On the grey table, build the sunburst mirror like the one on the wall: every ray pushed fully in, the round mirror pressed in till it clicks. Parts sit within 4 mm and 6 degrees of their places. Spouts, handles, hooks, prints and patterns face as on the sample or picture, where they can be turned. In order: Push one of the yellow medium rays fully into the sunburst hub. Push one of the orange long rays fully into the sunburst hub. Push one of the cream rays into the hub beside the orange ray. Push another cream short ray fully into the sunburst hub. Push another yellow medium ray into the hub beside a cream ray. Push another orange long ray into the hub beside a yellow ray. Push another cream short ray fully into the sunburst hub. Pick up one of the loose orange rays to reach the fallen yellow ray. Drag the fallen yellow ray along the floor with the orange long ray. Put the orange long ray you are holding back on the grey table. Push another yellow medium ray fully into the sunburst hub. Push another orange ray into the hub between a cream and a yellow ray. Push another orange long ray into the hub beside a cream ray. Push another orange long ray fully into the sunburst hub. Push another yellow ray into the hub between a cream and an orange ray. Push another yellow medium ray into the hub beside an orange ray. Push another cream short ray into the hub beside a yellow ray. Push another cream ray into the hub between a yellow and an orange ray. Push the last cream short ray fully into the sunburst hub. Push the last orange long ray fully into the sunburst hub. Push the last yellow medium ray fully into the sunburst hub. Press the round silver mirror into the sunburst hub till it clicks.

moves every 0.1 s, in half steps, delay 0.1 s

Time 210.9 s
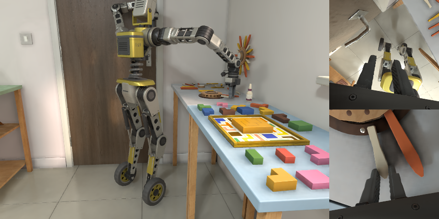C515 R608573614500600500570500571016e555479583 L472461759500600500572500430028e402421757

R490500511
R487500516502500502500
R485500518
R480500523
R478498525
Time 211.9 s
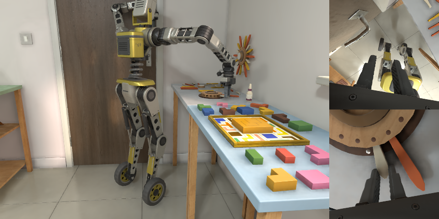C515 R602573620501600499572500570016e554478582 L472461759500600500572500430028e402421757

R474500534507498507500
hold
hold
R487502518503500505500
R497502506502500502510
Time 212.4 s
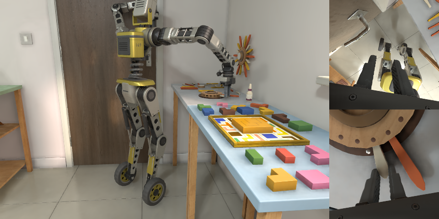C515 R602572620502600498572500569016e554478582 L473461759500600500572500430028e402421757

R498500502502500500508
hold
hold
R502498498 L502500498
R502490498
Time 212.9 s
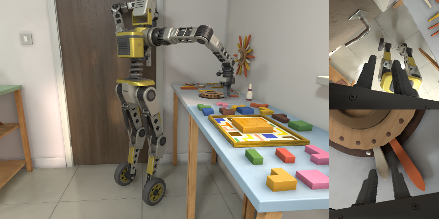C515 R602573620501600499572500569024e554478582 L472461759500600500572500430028e402421757

R502482502
R502472511500504500500 L498500500
R511466520500510500518
R520474536502516498500
R531488554505524497500
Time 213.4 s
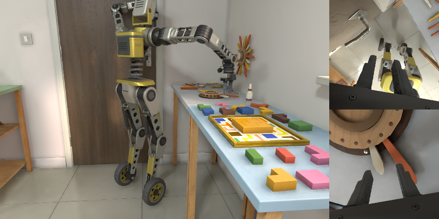C515 R604566623502600499576499565042e554478582 L472461759500600500572500430028e402421757

R541498572507530497500
R548500587506536499500
R553500594506538499500
R555500596507536497500
R555500596507536497500e543516580
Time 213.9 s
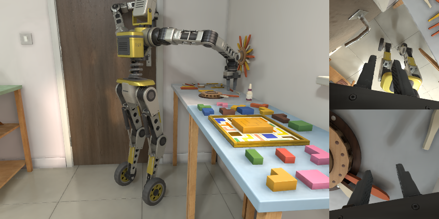C515 R616565644504600504592495539042e564483594 L472461759500600500572500430028e402421757

R555500596509538497500
R552502590509536497500
R544508578508532499500
R534514561506526499500
R525516543504520499500
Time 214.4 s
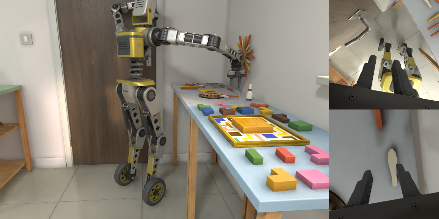C515 R630566668507599509599493507042e574488616 L472461759500600500572500430028e402421757

R514514525502512498500
R506510511502506500500
hold
hold
R500500500
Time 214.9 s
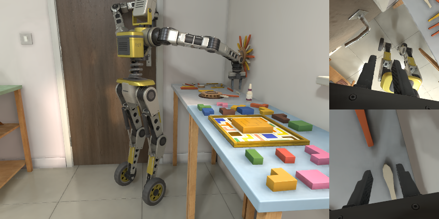C515 R632569673507599510600493498042e575491625 L472461759500600500572500430028e402421757

hold
R500502500
R500514500
R500524498500498500500
R500524498
R500518500
R500510502
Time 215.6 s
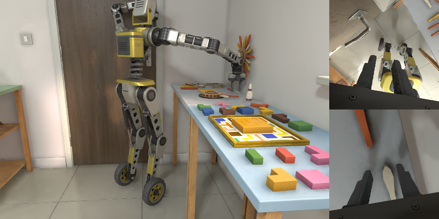C515 R633573673507599510600493499042e575493626 L472461759500600500572500430028e402421757

hold
hold
R500500500500500500460
R500500500500500500460
R500500500500500500473
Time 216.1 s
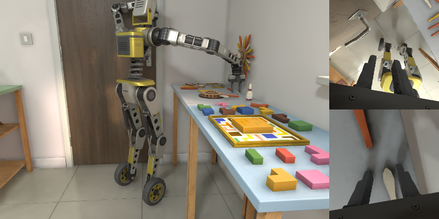C515 R633574673507599511600493499027e575494626 L472461759500600500572500430028e402421757

hold
R500498500
R500490500
R498478500
R488466500500502500500
R475458504500504500500
